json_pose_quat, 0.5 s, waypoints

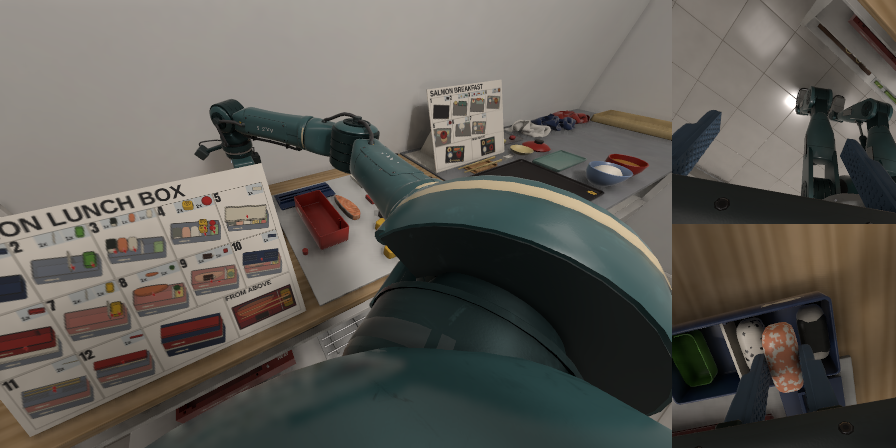R 594 -349 80, 1 1 -100, 89 -45 0, 27. L 273 330 223, 0 0 -100, 0 -100 0, 110. Base. Head -53 42. Camera 79 -67 445, 45 -59 -67, -80 -60 0
{"right": {"position": [0.594, -0.349, 0.080], "rotation": [0.003, -0.851, -0.525, -0.005], "gripper": 0.027}, "left": {"position": [0.273, 0.330, 0.223], "rotation": [0.000, 1.000, 0.000, 0.000], "gripper": 0.110}, "base": [0.000, 0.000, 0.000], "head": [-0.927, 0.733]}

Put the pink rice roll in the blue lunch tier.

{"right": {"position": [0.593, -0.348, 0.065], "rotation": [0.004, -0.852, -0.524, -0.007]}}
